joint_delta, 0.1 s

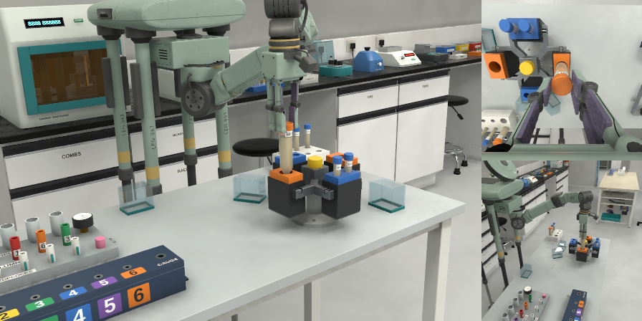R joints -25 117 82 69 67 106 -50, 778 -133 1045, 0 0 -100, 1 -100 0, 30. Torso joints 592. Base. Camera 1645 -842 1302, -79 54 -29, 57 82 -4

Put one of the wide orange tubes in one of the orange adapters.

R490481507527504480490489 B500500500
